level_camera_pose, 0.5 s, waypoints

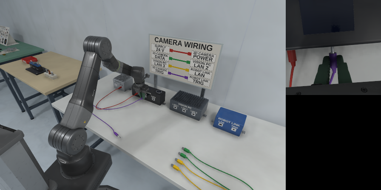R -18 679 1018, 11 98 14, 81 0 -59, 12. Base. Camera 727, -1 54 84, 100 2 0
R495670505511598514581500441012 B500500500

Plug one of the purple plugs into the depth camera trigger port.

R497670507511598515581500441000
